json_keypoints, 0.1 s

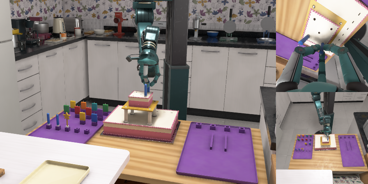R 119 476 236, -1 10 -99, -40 -91 -9, 10, tips 0 -14 152, 11 6 151, -11 7 151. Base. Camera 347 1959 653, -11 -95 -29, -99 12 1
{"arm": {"points": [120.5, 463.7, 355.7, 125.3, 489.0, 237.6, 113.3, 462.2, 235.0], "thumb": [0.0, -13.6, 151.5], "index": [10.8, 6.2, 151.0], "middle": [-11.3, 6.5, 151.0]}, "base": [0.0, 0.0, 0.000]}

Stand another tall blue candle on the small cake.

{"arm": {"points": [120.8, 464.2, 354.2, 126.3, 491.0, 236.2, 112.9, 461.0, 233.4], "thumb": [0.0, -14.8, 151.4], "index": [12.8, 7.2, 151.0], "middle": [-13.3, 7.5, 151.0]}}
